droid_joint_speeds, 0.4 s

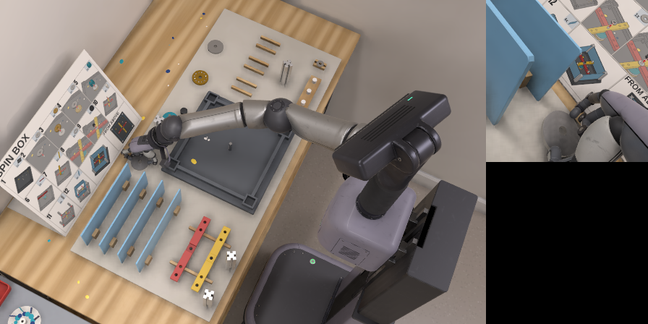R joints 70 14 90 44 -103 -35 22, 667 -15 13, -5 18 -98, 97 24 0, 29, tips 13 12 91, 13 69 92, 5 38 53, -8 36 48. Torso joints 799. Base. Camera 177 541 1608, 13 -40 -91, -90 -43 6

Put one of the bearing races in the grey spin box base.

[0.15, 0.20, 0.01, 0.39, -0.13, -0.18, 0.25, 0.83, 0.000, 0.000, 0.000, 0.000, 0.000, 0.000, 0.000, 0.000, 0.000, 0.000, 0.000, 0.000, -0.002, 0.000, 0.000, 0.000]
